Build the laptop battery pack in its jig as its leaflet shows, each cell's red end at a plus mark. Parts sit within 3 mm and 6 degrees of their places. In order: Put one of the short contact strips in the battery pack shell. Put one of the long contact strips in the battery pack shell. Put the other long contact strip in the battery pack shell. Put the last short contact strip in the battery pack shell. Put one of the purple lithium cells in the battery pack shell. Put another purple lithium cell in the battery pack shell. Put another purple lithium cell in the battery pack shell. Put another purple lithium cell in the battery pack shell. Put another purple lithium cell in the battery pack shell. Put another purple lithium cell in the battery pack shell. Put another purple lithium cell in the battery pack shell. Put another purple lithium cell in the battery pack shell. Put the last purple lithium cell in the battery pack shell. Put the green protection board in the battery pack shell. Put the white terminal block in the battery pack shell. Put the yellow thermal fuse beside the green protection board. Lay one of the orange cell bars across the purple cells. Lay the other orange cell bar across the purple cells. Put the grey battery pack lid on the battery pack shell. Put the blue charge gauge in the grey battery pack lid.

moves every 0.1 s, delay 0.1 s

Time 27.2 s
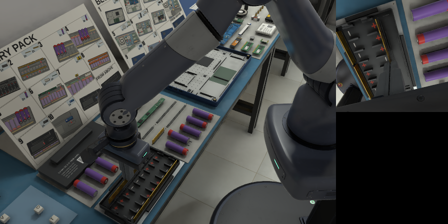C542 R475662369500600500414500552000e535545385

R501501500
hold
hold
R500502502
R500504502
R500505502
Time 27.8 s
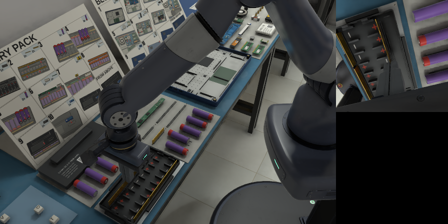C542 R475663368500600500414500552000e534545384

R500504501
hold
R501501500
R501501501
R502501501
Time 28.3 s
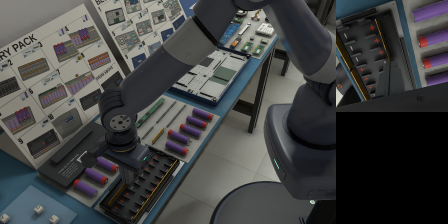C542 R475665369500600500414500552000e533546384

R502501502
R502502502
R501502501
R501502501
R501502501
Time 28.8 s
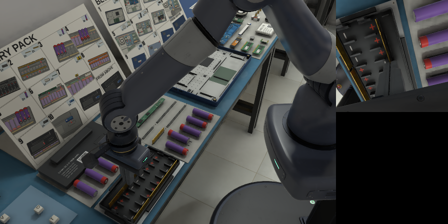C542 R475666369500600500414500552000e533547384

R501502501
hold
hold
R501499501500500500500
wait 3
R500499501500500500514
R500499501500500500510
hold
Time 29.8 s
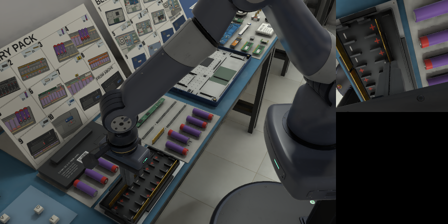C542 R475666369500600500414500552000e533547384

R501500500
R501497500
R501492500
R502486505
R507481516
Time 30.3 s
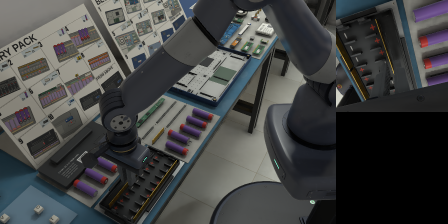C542 R475665369500600500414500552010e533546384

R514480529
R520487542
R523494550500499499518
R523497553
R521498552501500500500
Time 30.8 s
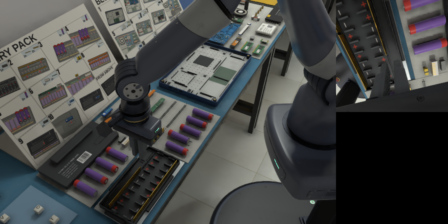C542 R483658386500600499414500551013e541538394

R518500546
R514501536
R511503526
R507504515
R504504508
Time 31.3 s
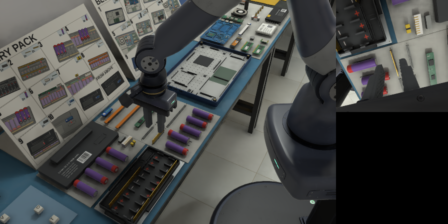C542 R491658408500600500414500551028e546534405

R501502503
hold
hold
R501504501500500500485
R501508501
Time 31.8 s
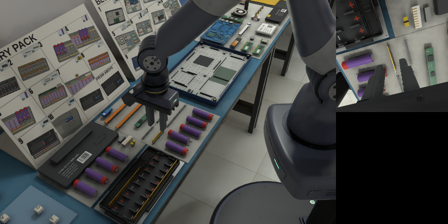C542 R492659410500600500414500551028e545535406

R501513501500501500500
R501516500
R500514500500501500500
R501510500
R501505500
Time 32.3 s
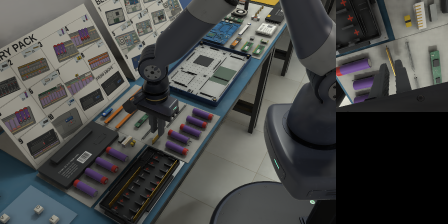C542 R492666410501600500415500552013e540538406

R501502500
R501501501
R501501501500500500487
R501500501
hold
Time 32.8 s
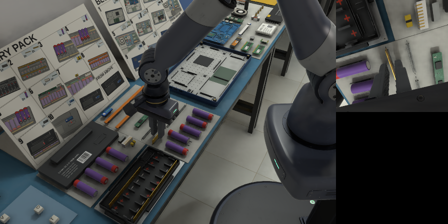C542 R492668410500600500415500553009e539539406

hold
R501499501
R501494501
R500487500
R498479493
